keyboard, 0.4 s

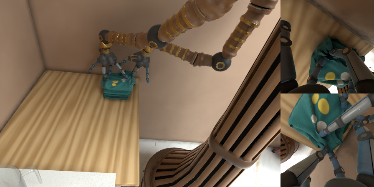R 33 713 1086, -34 94 9, 16 -4 99, 0, tips 0 -6 182, 116 0 177, 0 13 183, -123 0 175. L -143 743 1077, 7 100 -2, 25 0 97, 21, tips 0 22 179, 139 0 163, 0 -18 177, -140 0 163. Camera 827, 7 63 77, 99 -12 0

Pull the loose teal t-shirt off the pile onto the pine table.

L> d1 w3 z29 thumb 0 4 -1 middle 1 -13 0 ring -1 0 -2
